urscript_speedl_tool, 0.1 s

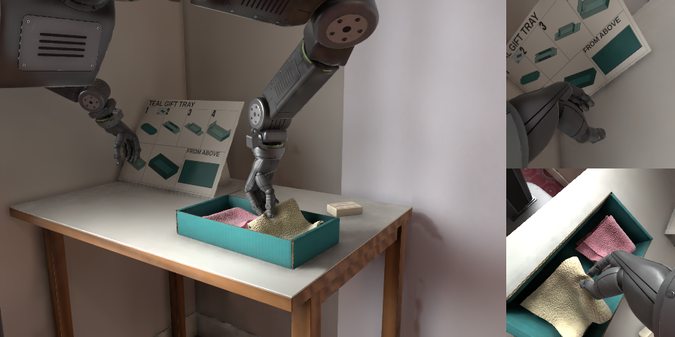R 34 276 888, 41 84 -35, -64 54 54, 0, tips 21 37 103, 17 52 106, 1 44 103, -10 41 102, -23 43 92. L -356 229 1248, -4 100 -7, -50 -9 -86, 43, tips 12 -12 105, 18 -67 105, 3 -68 105, -11 -68 102, -24 -69 92. Base. Camera 1082, 0 20 98, 100 1 0

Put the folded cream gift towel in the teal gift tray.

speedl(in_tool([0.007, 0.040, 0.003, 0.00, 0.00, 0.00]), a=5) # right
rq_move(255) # right
set_thumb([0.000, 0.000, 0.000]) # right
set_index([0.000, 0.000, 0.000]) # right
set_middle([0.000, 0.000, 0.000]) # right
set_ring([0.000, 0.000, 0.000]) # right
set_little([0.000, 0.000, 0.000]) # right
speedl(in_tool([0.000, 0.000, 0.000, 0.00, 0.00, 0.00]), a=5) # left
rq_move(118) # left
set_thumb([0.000, 0.000, 0.000]) # left
set_index([0.000, 0.000, 0.000]) # left
set_middle([0.000, 0.000, 0.000]) # left
set_ring([0.000, 0.000, 0.000]) # left
set_little([0.000, 0.000, 0.000]) # left
set_base([0.000, 0.000, 0.00])
